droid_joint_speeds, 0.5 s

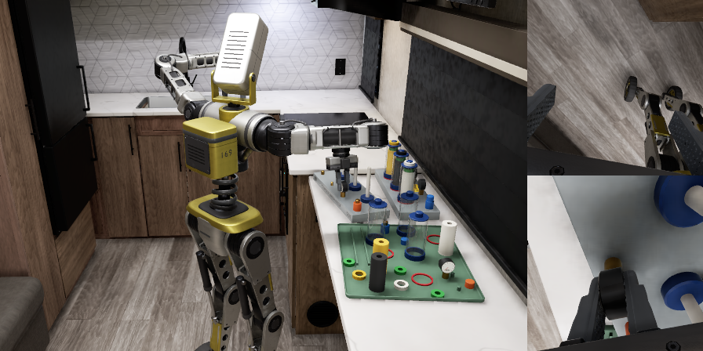R joints 90 39 -106 104 -93 90 4, 399 -195 76, -12 -23 -97, 88 -47 0, 18. L joints -7 116 17 106 117 -91 22, 358 396 295, 0 0 -100, 0 -100 0, 110. Torso joints 479. Base. Camera -1020 -1314 862, 62 69 -38, 74 -67 -1

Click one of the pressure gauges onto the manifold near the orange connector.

[-0.04, -0.02, -0.02, -0.04, -0.03, -0.03, -0.01, 0.92, -0.02, 0.01, 0.01, -0.02, 0.01, 0.01, -0.01, 0.00, -0.001, 0.000, 0.000, 0.000]
